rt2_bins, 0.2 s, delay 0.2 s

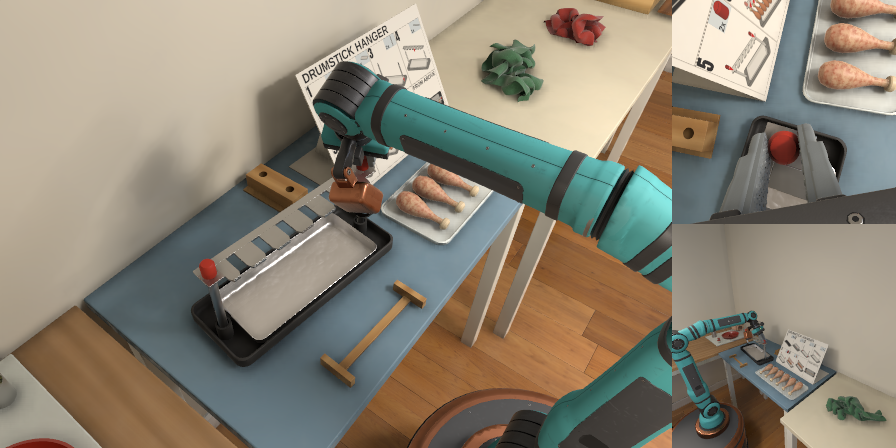R 570 -25 205, 24 -42 -88, -87 -50 0, 23. Camera 55 539 838, 49 -47 -73, -69 -72 0

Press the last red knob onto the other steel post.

0 128 127 123 128 128 128 255
